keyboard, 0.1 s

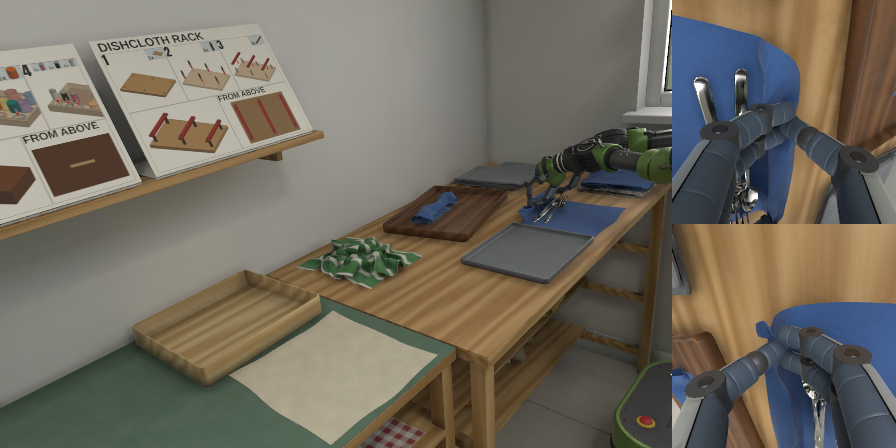R 665 585 1670, -34 87 35, 61 49 -62, 0, tips 0 -7 145, 12 3 146, -12 3 147. L 546 576 1558, -34 87 36, -61 -49 62, 0, tips 0 5 145, 12 0 146, -12 -5 147. Base. Camera 635, -4 35 94, 99 12 0

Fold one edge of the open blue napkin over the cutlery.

-
